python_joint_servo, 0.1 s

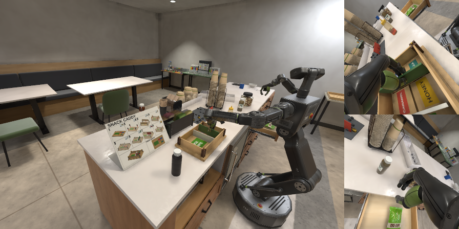R joints 73 66 -36 125 75 -103 48, 413 -289 455, 0 -1 -100, 100 0 0, 21, tips 15 29 124, 24 65 125, 7 65 125, -10 41 66, -21 40 59. L joints 73 94 -81 70 136 -82 -102, 340 568 280, 13 -3 -99, -34 94 -7, 1, tips 16 -38 124, 25 -53 126, 6 -54 125, -10 -43 56, -22 -42 51. Torso joints 444. Base. Camera -343 1397 888, 76 -49 -43, -53 -85 4
right.servo_j([1.282, 1.148, -0.635, 2.184, 1.310, -1.798, 0.831])
right.gripper.move(0.021)
right.move_thumb(0.015, 0.029, 0.124)
right.move_index(0.024, 0.065, 0.125)
right.move_middle(0.007, 0.065, 0.125)
right.move_ring(-0.010, 0.041, 0.066)
right.move_little(-0.021, 0.040, 0.059)
left.servo_j([1.274, 1.647, -1.422, 1.225, 2.370, -1.433, -1.785])
left.gripper.move(0.001)
left.move_thumb(0.016, -0.038, 0.124)
left.move_index(0.025, -0.053, 0.126)
left.move_middle(0.006, -0.054, 0.125)
left.move_ring(-0.010, -0.043, 0.056)
left.move_little(-0.022, -0.042, 0.051)
torso.move(0.444)
base.move(0.000, 0.000, 0.000)

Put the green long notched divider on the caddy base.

right.move_ring(-0.010, 0.041, 0.065)
left.servo_j([1.265, 1.648, -1.433, 1.226, 2.379, -1.419, -1.800])
left.gripper.move(0.000)
left.move_thumb(0.018, -0.054, 0.118)
left.move_index(0.022, -0.045, 0.123)
left.move_middle(0.005, -0.046, 0.120)
left.move_ring(-0.011, -0.043, 0.055)
left.move_little(-0.021, -0.041, 0.051)
base.move(0.000, 0.000, 0.001)
